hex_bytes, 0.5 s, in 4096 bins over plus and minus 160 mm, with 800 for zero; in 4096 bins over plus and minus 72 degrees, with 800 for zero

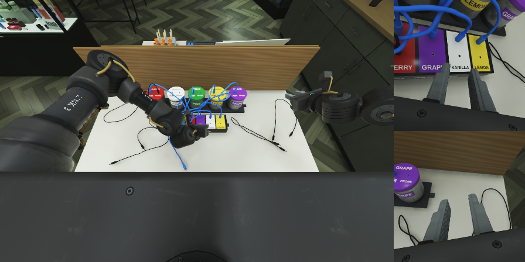R 419 439 403, 0 60 80, 95 -25 19, 28. L 35 593 336, 43 65 62, 90 -32 -29, 28. Base. Head 0 63. Camera 707, 0 89 46, 100 0 0

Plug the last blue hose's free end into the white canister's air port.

800800800800800800BF760272063386D4CB57EBFD800800800800800
